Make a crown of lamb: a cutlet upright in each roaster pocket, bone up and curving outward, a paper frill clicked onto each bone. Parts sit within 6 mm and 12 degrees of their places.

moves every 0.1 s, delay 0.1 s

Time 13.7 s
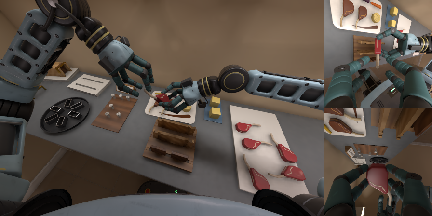C552 R506578320419557514485503401036t518472631i519525631m481529631r481472631e617543275 L488557315556582490581443486033t519525631i519475631m481475631r481525631e401555289 E500552

L527539494t500496500i500505500r500495500
L523533494t500496500i500505500m500504500
L515521495t500496500i500505500m500504500r500496500
L507511496t500496500i500505500m500504500r500496500
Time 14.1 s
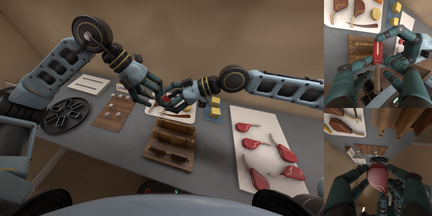C552 R506578320419557514485503401037t518472631i519525631m481529631r481472631e617543275 L496569314556582489581443487023t519520631i519481631m481480631r481520631e404560291 E500552

Lt500496500i500501500m500504500r500496500
Lt500496500m500504500r500496500
Rt500507498i500490497m500487497r500512497 L500500499t500501500i500500499m500504500r500496500
Rt500508498i500488497m500486497r500514497 Lm500504500r500496500
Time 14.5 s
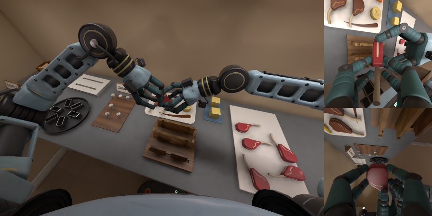C552 R506578320419557514485503401037t518472631i519525631m481530631r481472631e617543275 L497571313556582490581443487019t519516631i519481632m481484631r481515631e404561291 E500552

Lm500504500r500496500
Rt500505499i500493498m500490498r500509498 Lm500504500r500496500
Li500499500m500504500r500496500
Lm500504500r500496500
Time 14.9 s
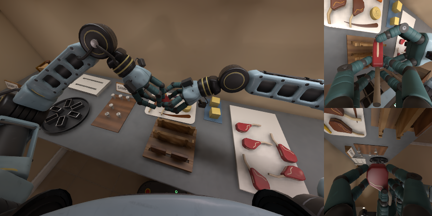C552 R506578320419557514485503401036t519472631i519525631m481530631r481473631e617543275 L497571313556582490581443487021t519518631i519481631m481489631r481511631e404561291 E500552

Ri500492498 Lm500504500r500496500
Lm500504500r500496500
Lt500498499i500502499m500502499r500498499
Lt500494498i500509497m500507496r500493496
Rt500506499i500490498m500488497r500511497 Lt500496500i500504500m500503500r500497500
Rt500507499i500489497m500486497r500513497 Lt500500501i500501500m500502499r500498499
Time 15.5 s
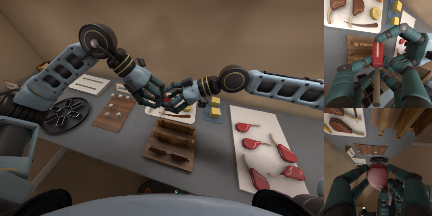C552 R506578320419557514485503401036t519472631i519525631m481530631r481472631e617543275 L497571313556582490581443487018t519516630i519482630m481494630r481506630e404561291 E500552

Ri500488497 Lt500496499i500507498m500508497r500492497
Lt500492496i500514495m500514493r500486493
Lt500491496i500515494m500515492r500485492
Lt500490496i500516494m500516492r500484492
Lt500491497
Rt500505499i500491498m500489498r500510498
Rt500502499i500497499m500496499r500503499
Rt500499500i500501500m500501500r500499500
Rt500497500i500503500m500503500r500497500
Rt500495500i500505500m500505500r500495500
Rt500490500i500512500m500509500r500491500
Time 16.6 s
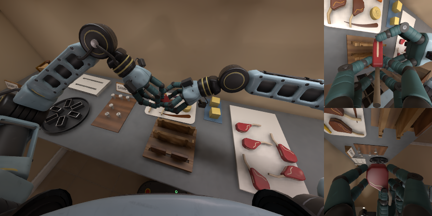C552 R506578320419557514485503401041t519470631i519527631m481532631r481470631e617543275 L497571313556582490581443487016t519515630i519483630m481494630r481505630e404561291 E500552

Rt500493500m500507500
Ri500507500m500503500r500495500
R501499498 L499499499
R507495497 L492497500
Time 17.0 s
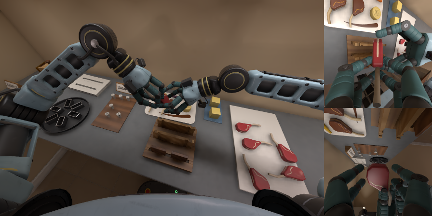C552 R506578320419557514485503401059t519462631i519537631m481538631r481462631e617543275 L497571313556582490581443487016t519515630i519483630m481494630r481505630e404561291 E500552

R516491496499501499500 L481495502
R530489494496503497500 L462494503500499501500
R544492492491506495500 L446494504500498502500
R559498490484511493500 L431497503500496504500
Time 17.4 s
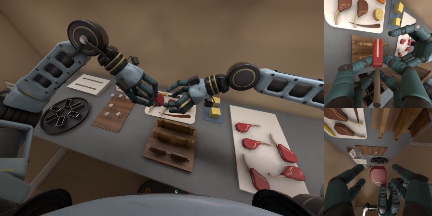C552 R512576319420559514483501401059t519462631i519538631m481538631r481462631e619544271 L490570314556582490581443487016t519515630i519483630m481494630r481505630e401561288 E500552

R571505488479516490500 L422501503500494506500
R580510486475520488500 L416504502500493507500
R584513484474522487500 L413505502500492508500
R585513482474523486500 L411506501500492508500
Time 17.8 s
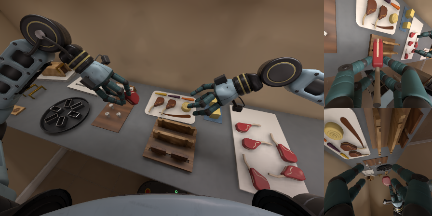C552 R536578316430570513464481408059t519462631i519538631m481538631r481462631e627547256 L464570316552585494585447493016t519515630i519483630m481494630r481505630e388560275 E500552

R584513481476525486500 L410506501500492508500
R584513480477526485500 L410506501500491508500
R583514479478527485500e501513463 L410506502501491508500
R582513477479528484500e499514467 L410506502501491508500e489484461
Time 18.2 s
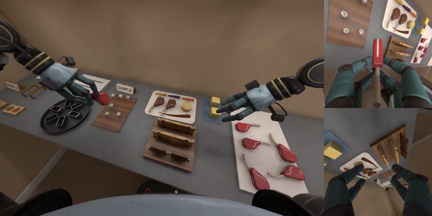C552 R565582310445583511437467430059t519462631i519538631m481538631r481462631e630552240 L434573317546589499589454502016t519515630i519483630m481494630r481505630e378556257 E500552

R581514476480529484500e498514470 L410506502501491509500
R580513475482530484500 L410505501501491508500
R579514473484530484500 L410506501501491508500
R578514471486531483500 L410506501501491508500
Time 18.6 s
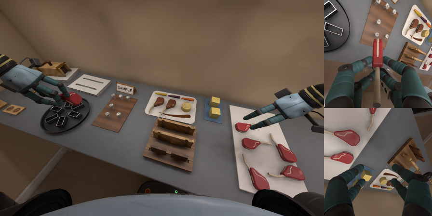C552 R592587303462592507413467463059t519462631i519538631m481538631r481462631e629557228 L404575318538592504592461511016t519515630i519483630m481494630r481505630e375551245 E500552

R578514470487532483500 L412508501502491508500
R577514469488532483500e494506477 L422513501502492507500
R575515468490532483500e493500475 L435520501501493506500
R569518469492530483500e493496477 L457533501
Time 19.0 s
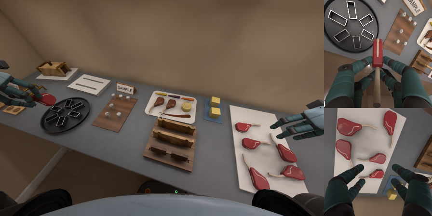C552 R619592293481598504402481501059t519462631i519538631m481538631r481462631e628558219 L375578319531595509593467519016t519515630i519483630m481494630r481505630e375550243 E500552

R560523472494527485500e492495476 L475545500500497504500
R543535478496519488500e493498481 L490553499
R528545485498512492500e494501485 L496552498
R514545492 L499542498501500501500
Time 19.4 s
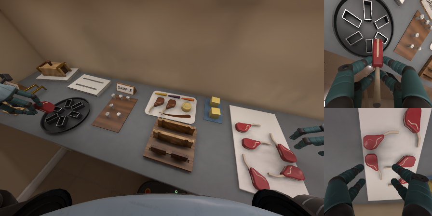C552 R638601285497600500405497530059t519462631i519538631m481538631r481462631e625558211 L367593319528596510593471522016t519515630i519483630m481494630r481505630e375551242 E500552

R506536497 L500529499
R502521498500501499500 L500516499
hold
hold
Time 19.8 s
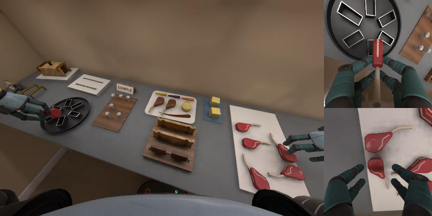C552 R640612284500600500406500533059t519462631i519538631m481538631r481462631e624558209 L366603319527596510593471522016t519515630i519483630m481494630r481505630e375551240 E500552

R500501499
hold
hold
hold
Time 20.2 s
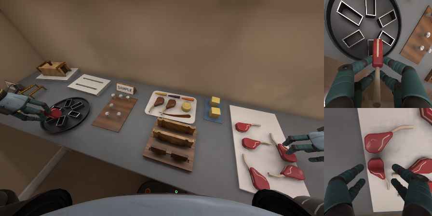C552 R640613284500600500406500533059t519462631i519538631m481538631r481462631e624558209 L366603319527596510593471522016t519515630i519483630m481494630r481505630e375551240 E500552

hold
R501500499 L501499500
hold
hold
R501500499
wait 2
R501503499500499500500 L500507494
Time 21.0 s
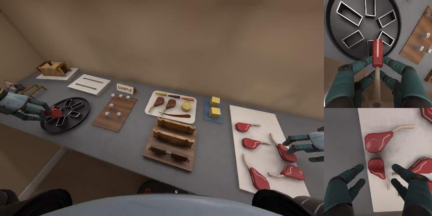C552 R640613284500600500406500533059t519462631i519538631m481538631r481462631e624558209 L367603319527596510593471522016t519515630i519483630m481494630r481505630e375551241 E500552

R501506498500498500500 L500514491
R502511498500496500500 L499517491
R502514497500496500500 L497513493
R502514498 L496510496
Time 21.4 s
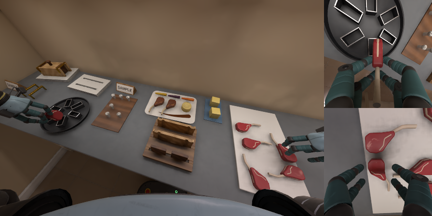C552 R640615284500600500405500531059t519462631i519538631m481538631r481462631e624558209 L367606317527596510593471522016t519515630i519483630m481494630r481505630e375550239 E500552

R501514499500498500500 L495508497
R501514499 L494506498
R500516499 L494505498
R500516499 L495503498
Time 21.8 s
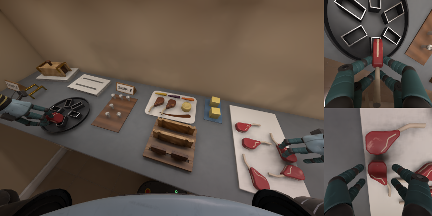C552 R641620284500600500404500528059t519462631i519538631m481538631r481462631e625557209 L365610316527596510593471522016t519515630i519483630m481494630r481505630e375550239 E500552

R500514499 L496502498
R501510499 L498502499500500501500
R501506499 L500502499499500504500
R500503499 L505503500498500509500
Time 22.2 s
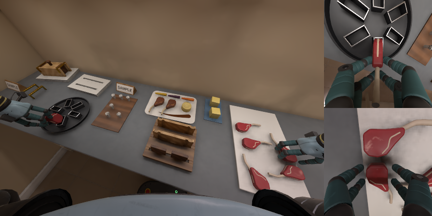C552 R641625283500600499404500528059t519462631i519538631m481538631r481462631e625557210 L364611316527596510593471522016t519515630i519483630m481494630r481505630e375550239 E500552

Re499504498 L509504501497500515500
L511506502497500517500
L512508502497500517500
L510510501497500514500
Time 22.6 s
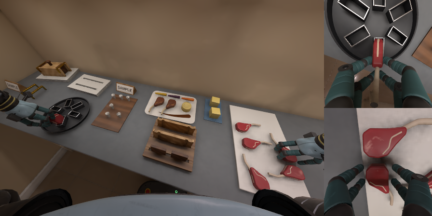C552 R641625283500600500404500528059t519462631i519538631m481538631r481462631e625558210 L365612317514599507596485523016t519515630i519483630m481494630r481505630e375550239 E500552

L508510501497500511500
L505507500
L503503500
L501500499500500501500
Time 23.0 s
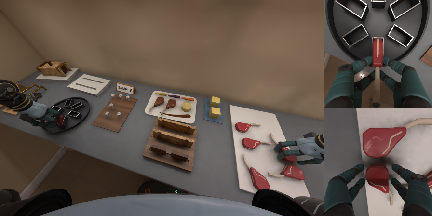C552 R641625283500600500404500528059t519462631i519538631m481538631r481462631e625558210 L368616317500600504597499523016t519515630i519483630m481494630r481505630e375551240 E500552

hold
hold
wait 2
Rt500505500i500495500m500495500r500505500 Lt500493498i500511497m500512495r500488495
Lt500498499i500504499m500504498r500496498
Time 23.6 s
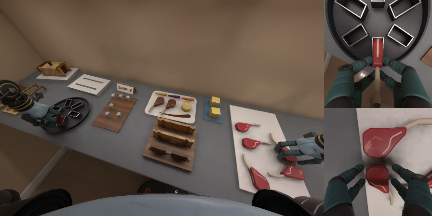C552 R641625283500600500404500528059t519462631i519538631m481538631r481462631e625558210 L368616317499600503597500523016t519515630i519483630m481494630r481505630e375551240 E500552

Rt500505500i500495500m500495500r500505500 Lt500501500i500499500m500499500r500501500
Rt500505500i500495500m500495500r500505500 Lt500503500i500497500m500497500r500503500
Rt500505500i500495500m500495500r500505500 Lt500505500i500495500m500495500r500505500
Rt500505500i500495500m500495500r500505500 Lt500516500i500485500m500480500r500521500
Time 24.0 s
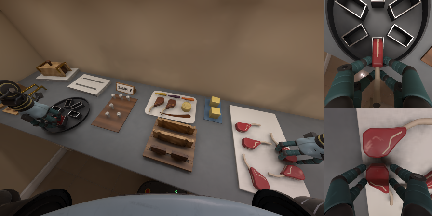C552 R641625283500600500404500528048t519468631i519532631m481533631r481467631e625558210 L368616317499600504597500523020t519517630i519481631m481492631r481507631e375551240 E500552

Rt500499500i500495500m500501500r500505500 L500500499t500512500i500488500m500480500
Ri500495500m500501500r500505500 Lt500506500i500494500
Ri500495500r500500499 Li500500501r500507500
Rt500503500m500495500r500504499 Lt500499501i500502500
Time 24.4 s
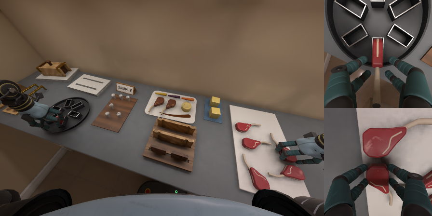C552 R641625283500600500404500528042t519469631i519528631m481533631r481471631e625558210 L368616317499600503597500523044t519530630i519469631m481474631r481526631e375551240 E500552

Rt500507499i500492498m500490499r500510498
Rt500510498i500487496m500485497r500515496 Lr500501500
Rr500515496
R500499499 L500499499
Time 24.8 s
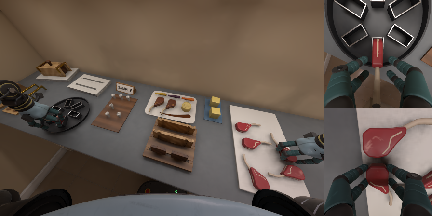C552 R641625283500600500404500528037t519472630i519525631m481530631r481473631e625558210 L368616317499600503597500523042t519529631i519471631m481471631r481528631e375551240 E500552

R500497499 L500497499
R500490499 L500490499
R500479499r500513497 L500480499
R499458499 L500462499
R497440501501499501500e499500497 L500447499
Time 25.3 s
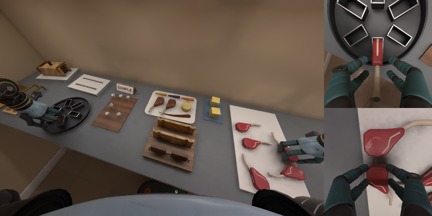C552 R641623283500600500404500528036t519472630i519525631m481530631r481473631e624558209 L368613317499600503597500523042t519529631i519471631m481471631r481529631e375550239 E500552

R485431505501494503500e502500505 L503444499
R471433510502488507500e504502510 L508450499500501499500
R451447517503480511500 L522462499499502496500
R435462523505473514500 L539471499498504494500
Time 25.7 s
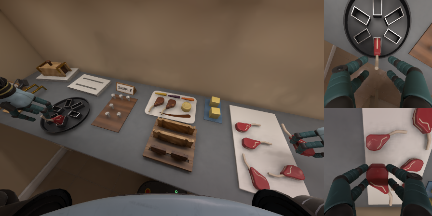C552 R637602285497600501403497523036t519472630i519525631m481530631r481473631e625558210 L369596317499600504597500523042t519529631i519471631m481471631r481529631e375549239 E500552

R424475526507469516500 L558475498498506491500
R419481527509467517500 L571473498498508489500
R418485527511467518500e508498527 L579470498498509487500
R417485526512468518500e508498531 L582469498497509486500e503513529
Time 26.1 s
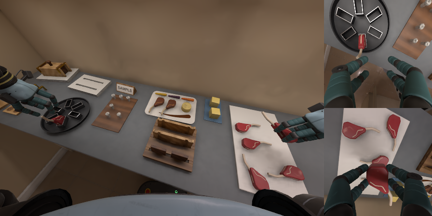C552 R613592293481598504402481490036t519472630i519525631m481530631r481473631e627557217 L386587317508600502598492517042t519529631i519471631m481471631r481529631e375550242 E500552

R416486525514468518500e507496531 L583469498498509486500
R415485524516469517500e505493534 L584469498498509486500
R414485523518470517500 L584470497499508486500
R414485523520471517500 L584469497499508486500
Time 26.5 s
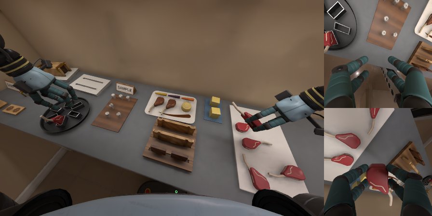C552 R589587301463593507415469457036t519472630i519525631m481530631r481473631e630555228 L410577317520598499598480509042t519529631i519471631m481471631r481529631e377554252 E500552

R413485522521472517500 L584469497499508486500
R413486521523472516500 L584469497499508485500
R412485520524474516500 L584469497500508485500
R412485519526475516500e490485551 L583469497500508485500
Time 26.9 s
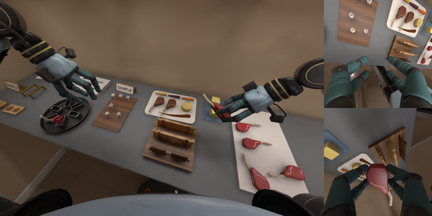C552 R556581310442581510445470422036t519472630i519525631m481530631r481473631e630551242 L441566317536593495593464499042t519529631i519471631m481471631r481529631e383556268 E500552

R413485518526477516500e485484554 L582469497501508486500
R416487517527479515500 L580471497501508486500
R426492514523483512500 L569477497501506488500
R437498511518488510500 L555484497500505490500
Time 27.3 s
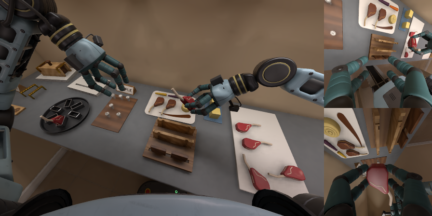C552 R526577317426566512474489404036t519472630i519525631m481530631r481473631e625546260 L469556316549587492586451490042t519529631i519471631m481471631r481529631e395556284 E500552

R453505507511493506500 L538496497500503493500
R466509504506497504500 L525505496
R480508501 L514508497
R490505500
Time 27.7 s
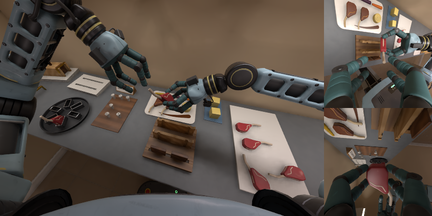C552 R508577320420558513486502401036t519472630i519525631m481530631r481473631e618545273 L484553315555583490582444486042t519529631i519471631m481471631r481529631e403555290 E500552

hold
hold
hold
hold
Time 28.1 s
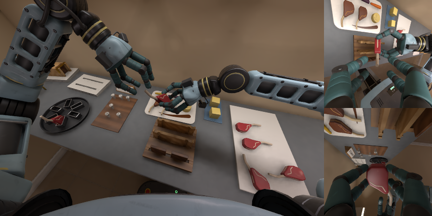C552 R506578320419557514485503401036t519472630i519525631m481530631r481473631e617545275 L486554315556582490581443486042t519529631i519471631m481471631r481529631e403556291 E500552

L506509497501499499500t500494500i500505500m500505500r500495500
L513520495
L522535493t500494500r500495500
L528542493t500494500i500504500m500505500r500495500
L527540494t500494500i500504500r500495500
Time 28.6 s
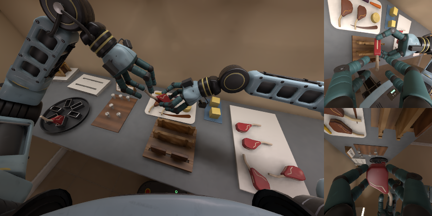C552 R506578320419557514485503401036t519472630i519525631m481530631r481473631e617545275 L490560314557582491581443486032t519523631i519475631m481475631r481524631e404559291 E500552

L521530495t500494500i500504500m500505500r500495500
L512517496t500494500i500504500m500504500r500495500
Lt500494500i500504500m500504500r500495500
Lt500500499i500504500m500504500r500495499
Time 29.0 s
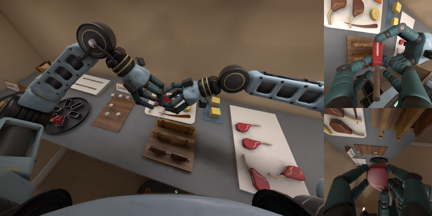C552 R506579320419557514485503401036t519472630i519525631m481530631r481473631e617545275 L497571313557582491581443486020t519516632i519480631m481480631r481519631e406564291 E500552

Lt500501499i500499500m500504500r500495500
L500500499501500500500m500504500r500495500
L500500499i500499500m500504500r500496500
Lm500504500r500495500
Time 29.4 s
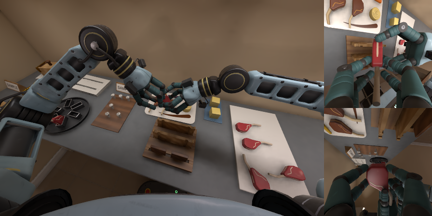C552 R506579320419557514485503401036t519472630i519525631m481530631r481473631e617545275 L498572313557582491581442486021t519516631i519479631m481485631r481513631e406565291 E500552

Lm500504500r500495500
Lm500504500r500495500
Lm500504500r500495500
Lm500504500
